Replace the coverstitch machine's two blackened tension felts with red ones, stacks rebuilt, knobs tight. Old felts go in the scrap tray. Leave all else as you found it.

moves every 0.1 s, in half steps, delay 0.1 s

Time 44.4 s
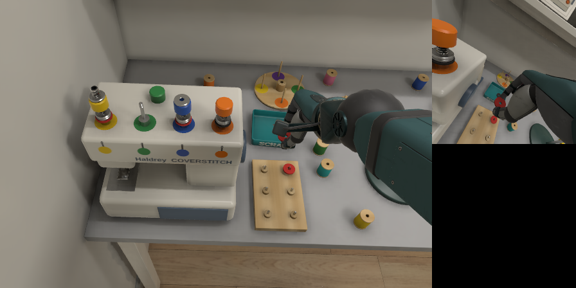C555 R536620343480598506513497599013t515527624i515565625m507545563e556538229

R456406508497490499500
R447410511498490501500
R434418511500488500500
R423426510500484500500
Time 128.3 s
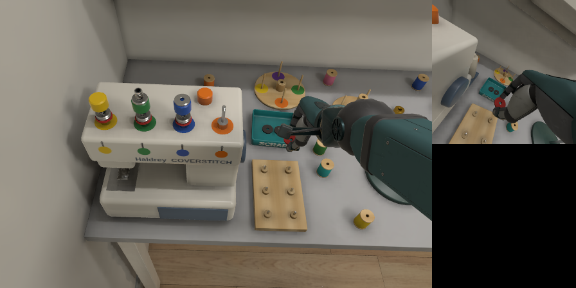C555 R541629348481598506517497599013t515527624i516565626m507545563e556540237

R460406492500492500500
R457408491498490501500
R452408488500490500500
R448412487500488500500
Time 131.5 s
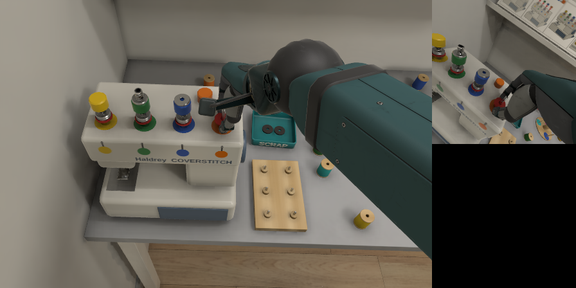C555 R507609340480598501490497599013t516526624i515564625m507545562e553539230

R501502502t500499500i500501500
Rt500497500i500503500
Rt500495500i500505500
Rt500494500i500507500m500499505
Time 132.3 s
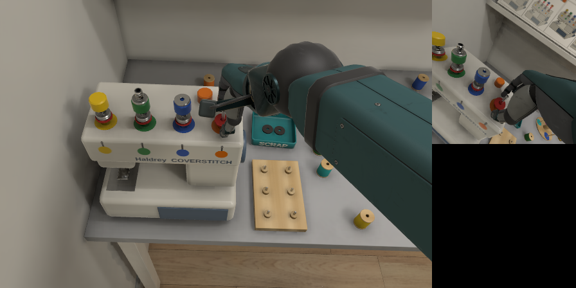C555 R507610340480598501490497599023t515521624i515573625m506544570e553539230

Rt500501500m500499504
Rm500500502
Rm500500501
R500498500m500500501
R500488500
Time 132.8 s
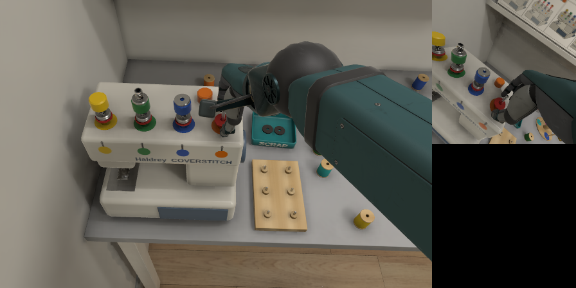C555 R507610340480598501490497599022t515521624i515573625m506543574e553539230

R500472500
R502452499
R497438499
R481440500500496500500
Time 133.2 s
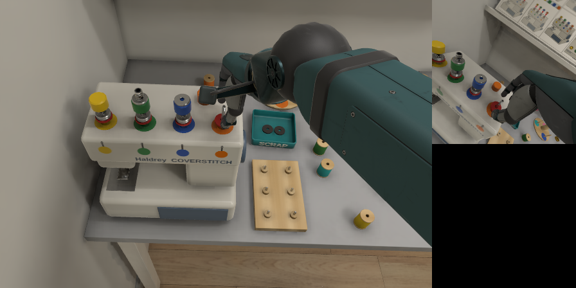C555 R507601340480598501490497599022t515521624i515573625m506543574e554538229

R458452501500492500500
R437474501498488501500
R429494500500488500500
R441510500500490500500
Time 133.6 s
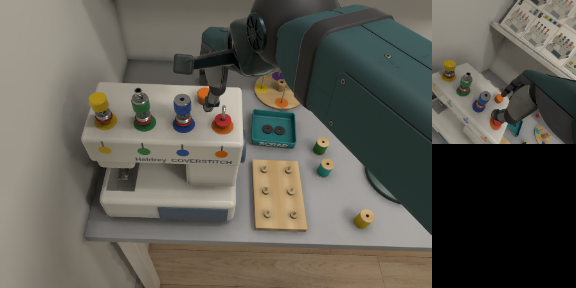C555 R496594340480598499483497599022t515521624i515573625m506543574e551539232

R460516500500492500500
R479514498
R489512499
R497510499
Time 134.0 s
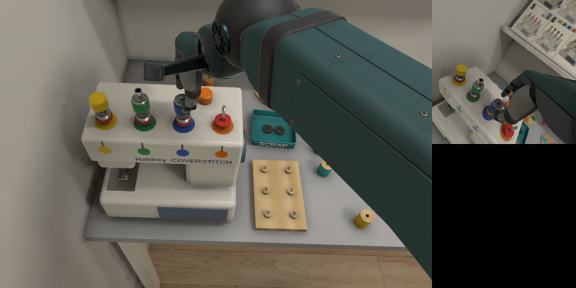C555 R491597340480598498480498598022t515521624i515573625m506543574e549540234

hold
hold
hold
Rt500505500i500496500
hold
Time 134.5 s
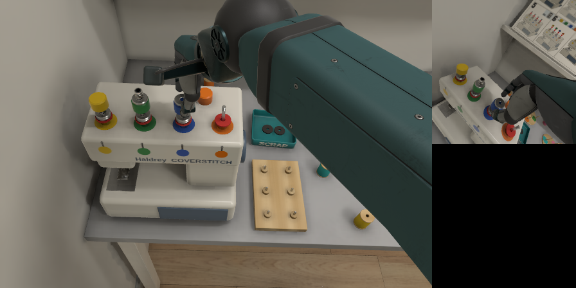C555 R491598340480598498480497598021t515522624i515573625m506543574e549540234

Ri500496500
Rt500504500i500495500
Rt500504500
Rt500504500i500495500
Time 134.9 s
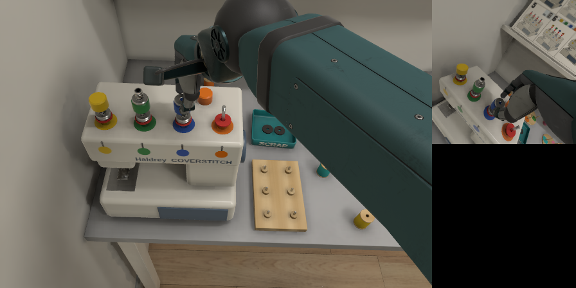C555 R491598340480598498480497598013t515527624i516567625m506543574e549540234

Rt500499500i500495500
Rt500501500i500499500
Rt500505499i500497499m500500499
Rm500500497
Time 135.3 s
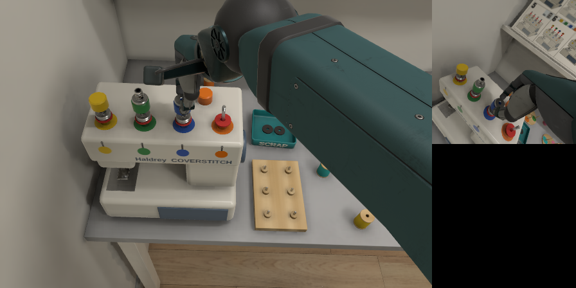C555 R491598340480598498480497598012t515527625i515565626m506543574e549540234

Rt500506499i500496499
Rm500500497
Rm500500497
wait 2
R504492501t500507499i501495499m500500499
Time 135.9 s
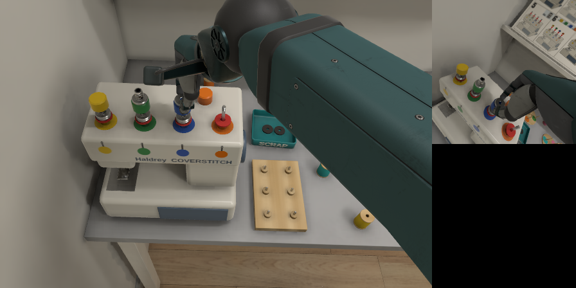C555 R491598340480598498480497598011t515528625i515564625m506544569e549540234

R516482499500504500500t500511497i501491497m500500498
R544482499500508500500t501511497i502490497m500500497
R569492499500512500500t501511497i502489497m500500497
R571502498500514500500m500500497
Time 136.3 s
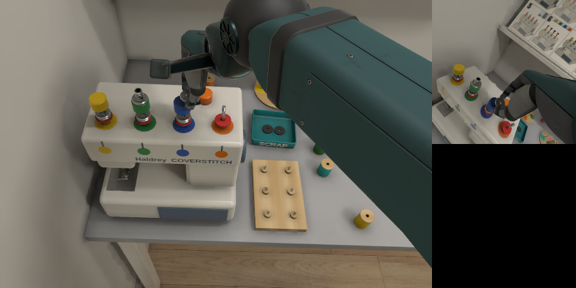C555 R497595340480598499483497599009t515530624i516564625m507544567e552539231

R561510499500512500500i501489497m500500497
R538514500m500501498
R520516502500504500500
R509512501
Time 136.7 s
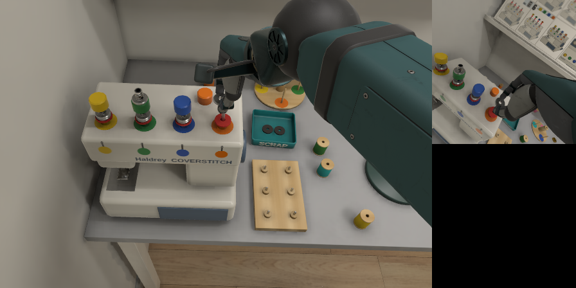C555 R507597340480598501490497599009t515530624i515564625m507544564e554538228

R504508501
hold
hold
hold
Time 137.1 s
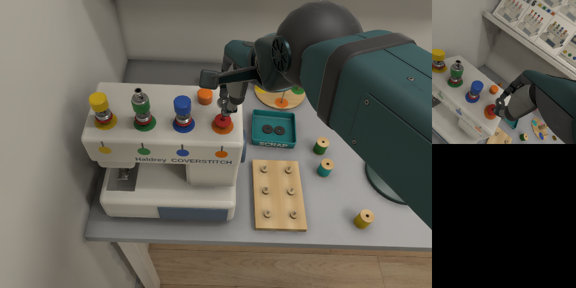C555 R507599340480598501491497600010t515530624i515564625m507544564e554538228

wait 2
R500502500
R499504498
R499506498
R499508498
R500512500
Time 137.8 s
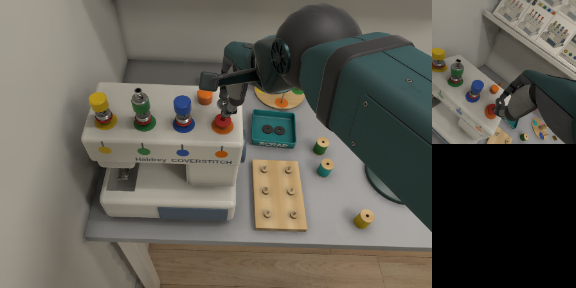C555 R507600339480598501491497600010t515530624i515564625m507544564e554538228

R500514500
R500520500
R500524500
R500528500
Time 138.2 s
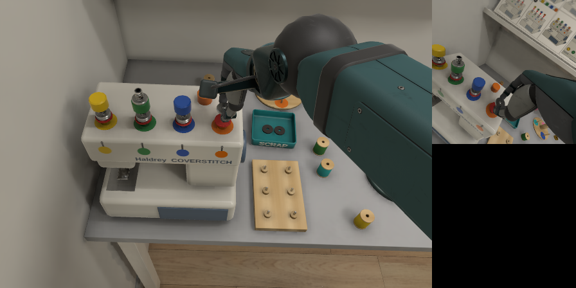C555 R507603339480598501491497600010t515530624i515564625m507544564e554538229

R500526500
R500518500
R500512500t501508498i501492498m500500499
Rt500503499i500497499
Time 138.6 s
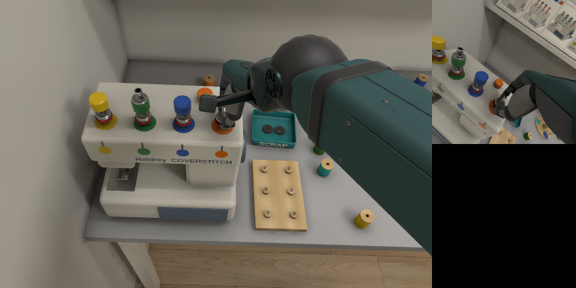C555 R507608339480598501491497600010t515530624i515564625m507545564e553539229

Rt500499500i500501500m500500501
R500502500t500497500i500503500m500500501
Rt500495500i500505500
Rt500492500i500508500m500500502
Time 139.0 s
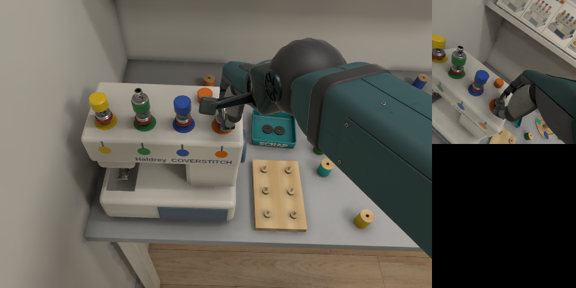C555 R507608339480598501491497600013t515527624i515566625m507544564e553539230

Rt500494500i500509500m500500506
Rt500497500i500503500
Rm500500506
Rm500499505
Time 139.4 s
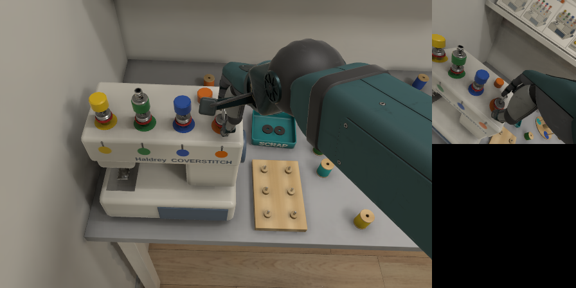C555 R507608339480598501491497600023t515521624i515574625m507544569e553539230

hold
hold
R500482500m500500501
R500460500
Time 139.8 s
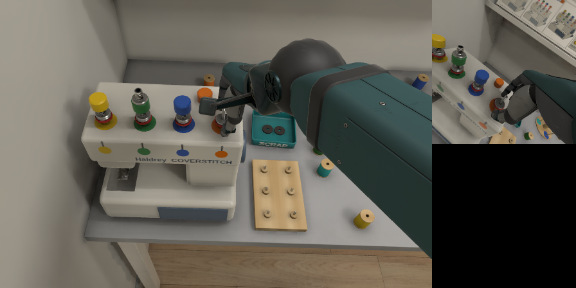C555 R507608339480598501491497600022t515521624i515573625m507543573e553539229

R500438500
R496428501500498500500
R475434502500494500500
R448450502500490500500
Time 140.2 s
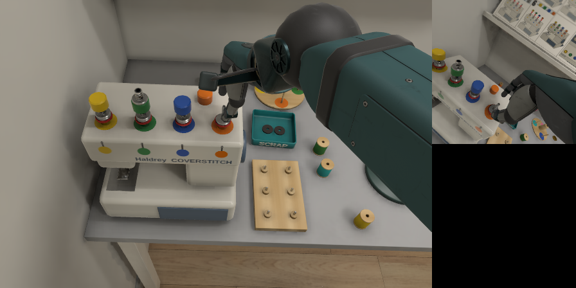C555 R507595340480598501490497599022t515521624i515573625m507543574e554538228

R419474503500484500500
R400492503500480500500
R391500501500480500500
R395504500500482500500
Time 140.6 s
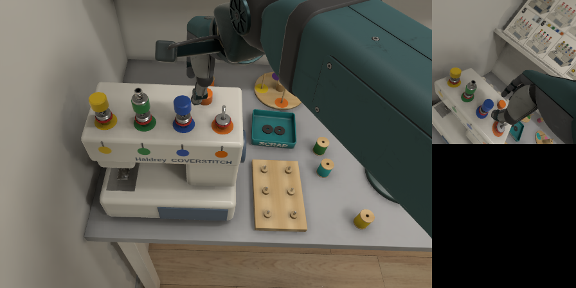C555 R490590340481598498479497598022t515521624i515573625m507543574e548540236

R415518498501486502500
R442532497501492502500
R470534497
R489526499
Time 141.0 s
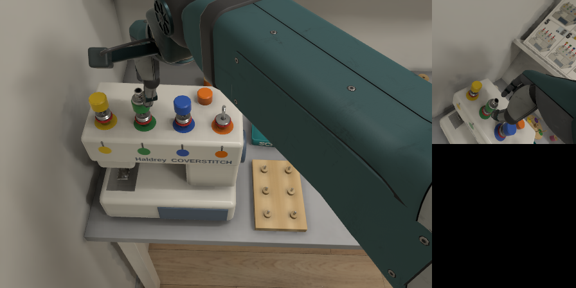C555 R475595341481598496470498595022t515521624i515573625m507543574e543542241

R497516499
R497508499
R497504499
R500502500
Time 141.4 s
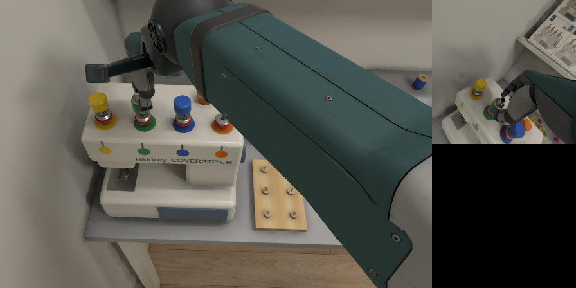C555 R474598340480598497470497595022t515521624i515573625m507543574e543542241

hold
hold
Rt500505500i500496500
hold
Rt500505500i500496500
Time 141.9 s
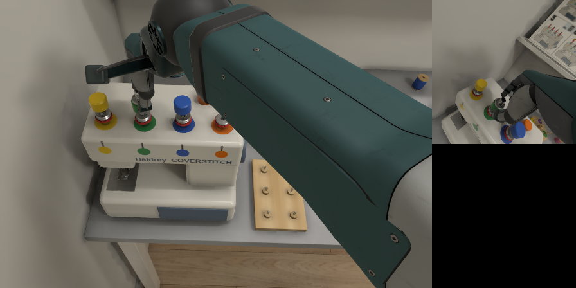C555 R474598341480598497470497595019t515523624i515571625m507543574e543542241

Rt500505500i500496500
Rt500504500i500496500
Rt500505500i500496500
Rt500499500i500496500
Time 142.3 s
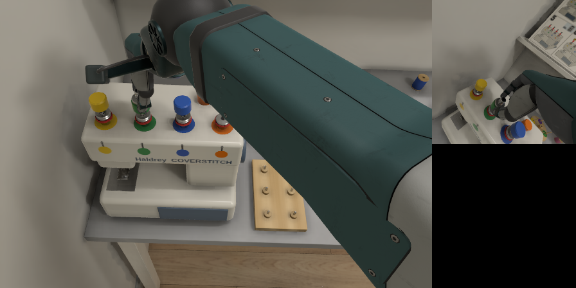C555 R474598340480598497470497595012t515528625i515566625m507543574e543542241

Ri500496500
Rt500505499i500497499
Rm500500497
Rt500508498i500498499
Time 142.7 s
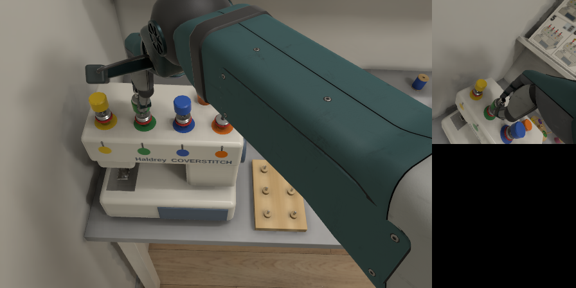C555 R474598340480598497470497595011t515528625i515565625m507543573e543542241

Rt501506499i501497500m500500497
Rm500500497
Ri501496499
hold
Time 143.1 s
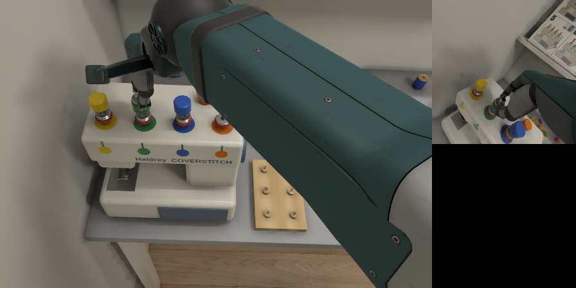C555 R474598340480598497470497595010t515529625i516565626m507544569e543542241

R500500500t500507498i500495498
R504492501t501511497i501491498m500501498
R513484500500502500500t501512497i501490498m500500497
R537484499500506500500
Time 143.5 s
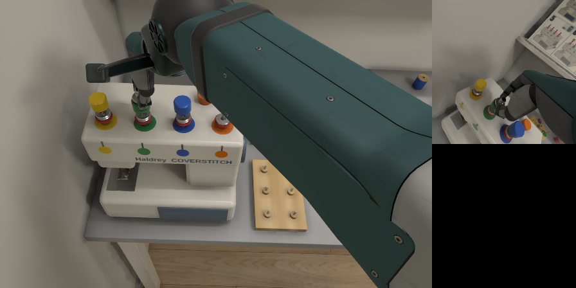C555 R475596340480598497471497596009t515530624i515565625m507544567e544542240

R563490499500510500500m500500497
R585494498500514500500i501489497m500500497
R596498499500516500500
R598500498500518500500m500501498
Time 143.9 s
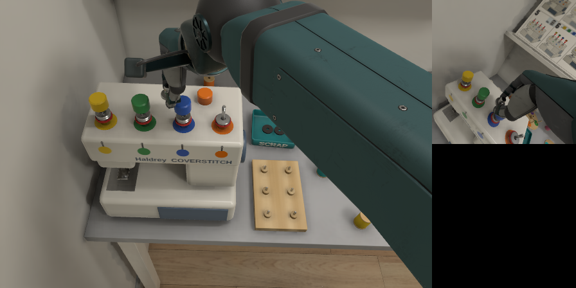C555 R491595340480598499480497598009t515530624i515565626m507544564e550539233

R592502500499516498500
R571508500499512498500
R551514501499510498500
R530516501
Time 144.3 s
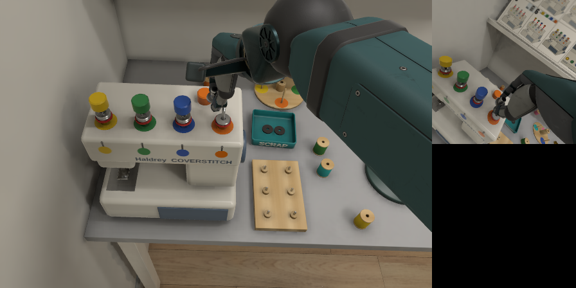C555 R505597339480598501489497599010t515530624i515565626m507545563e554538228

R515514501
R505510503
R503506501
hold
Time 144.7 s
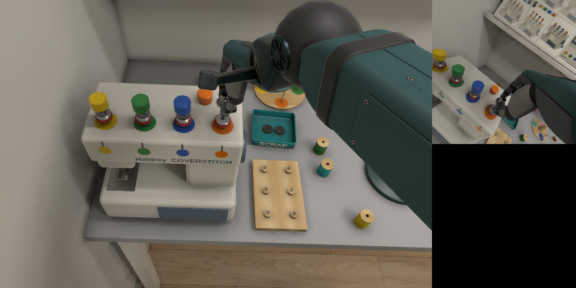C555 R507599339480598501490497599010t515530624i515565626m507545563e554538228

hold
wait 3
R500502500
R500504500t500510498
R500506500
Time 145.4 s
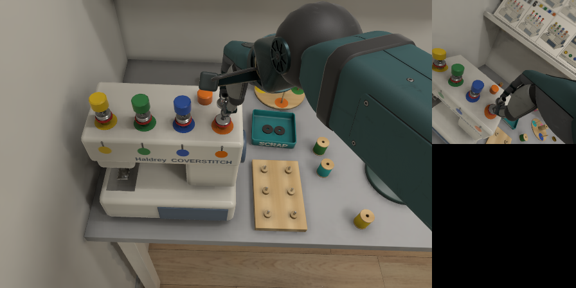C555 R507599339480598501490497599010t515530624i515565626m507545563e554538228

R500508500
R499510498
R499510498
R500510500
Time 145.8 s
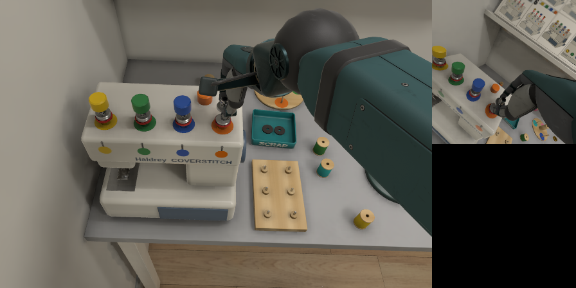C555 R507601339480598501490497599010t515530625i515565626m507545563e554538228

R500512500
R500516500
R500518500
R500520500
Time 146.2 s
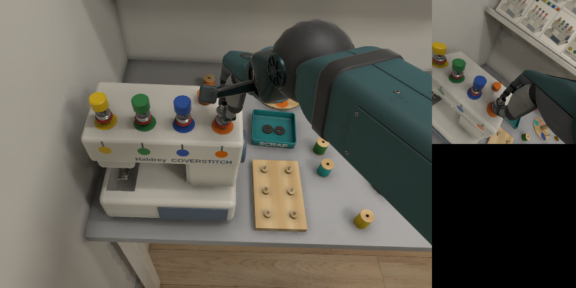C555 R507604339480598501490497599010t515530625i515565626m507545563e554538229

R500520500
R500514500
R500508500t500508498i501492498
R500504500t500503499i500497499
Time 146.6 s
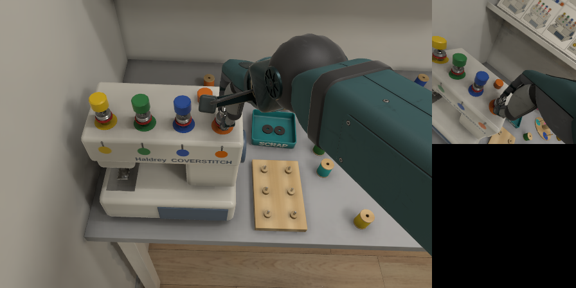C555 R507607339480598501490497599010t515530625i515565626m507545563e553539229

Rt500499500i500501500
Rt500497500i500503500
Rt500495500i500505500
Rt500491500i500509500m500499505
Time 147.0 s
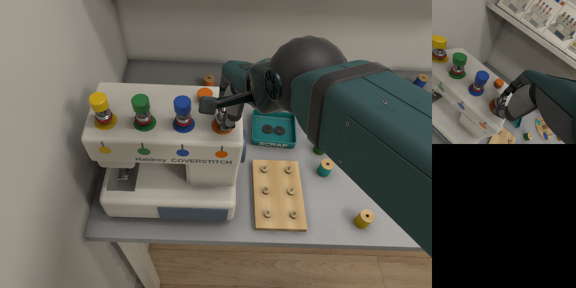C555 R507608339480598501490497599014t515527625i515568626m507545563e553539229

Rt500493500i500505500m500499506
Rt500496500m499500506
Rm499500506
Rt500501500m500500505
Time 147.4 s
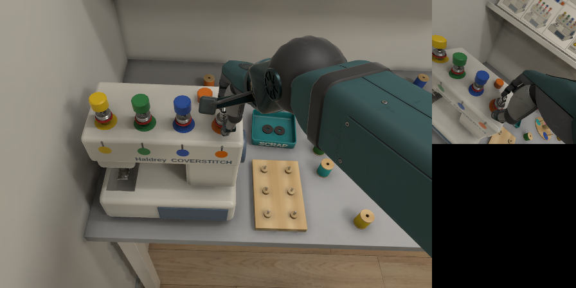C555 R507608339480598501490497599023t514521625i515573626m506544570e553539229

Ri500499500m500499504
Rt501501500m500500502
hold
Rm500500501
hold
R500498500t500499500i500501500
R500490500
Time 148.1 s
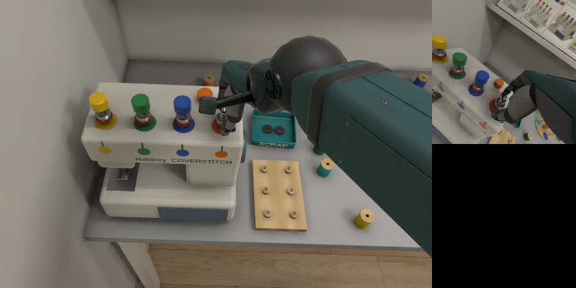C555 R507607339480598501490497599022t515521625i515573626m506543574e553539229

R500480500
R500466500
R501454502
R497450509501494496500
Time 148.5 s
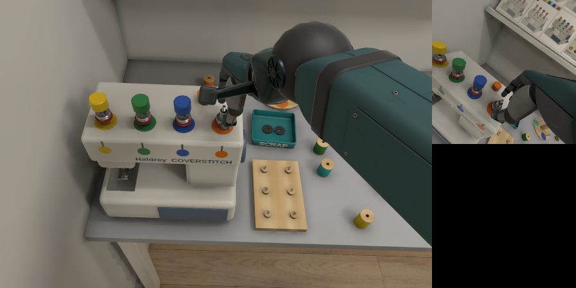C555 R507601339480598501490497599023t515521625i515574626m506543574e554538228

R491456518501486489500
R486474528501480485500
R484490535505476482500
R483498537507472481500
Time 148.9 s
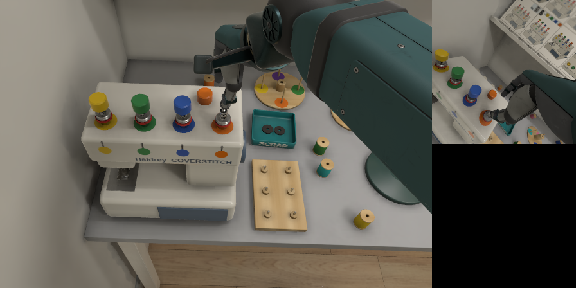C555 R505595345490600500477497597023t515521625i515574626m506543574e551540234

R480500536507472481500
R482502535507472481500
R482504535508472480500
R484518530508476485500
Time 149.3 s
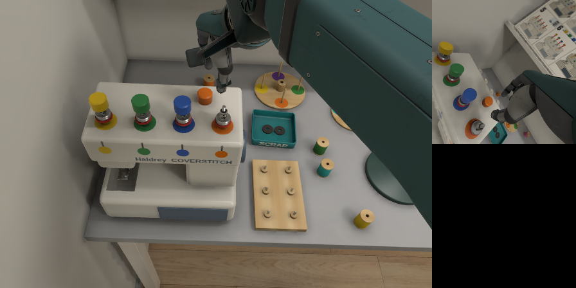C555 R502595352504600505457498590023t515521625i515574626m506543574e548542243

R488534523507482489500
R494542513504490494500
R497542503
R499530498
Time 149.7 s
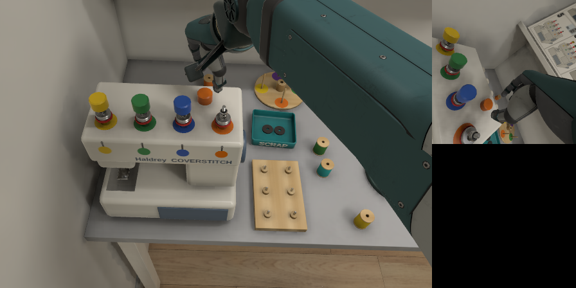C555 R501603356509599508450498586023t515521625i515574626m506543574e546543246

R500516500
hold
hold
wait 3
R497506497500498500500
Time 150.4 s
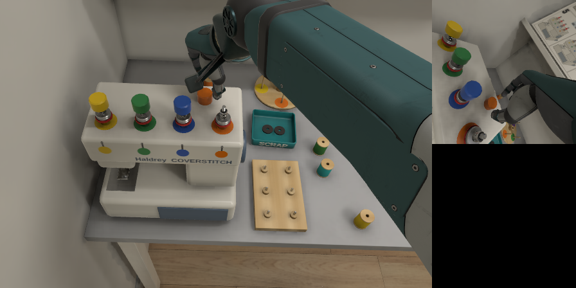C555 R501605356509599508450497586023t515521625i515574626m506543574e546543246

R491512492
R489520493500498500500
R492524494500498500500
R495520497
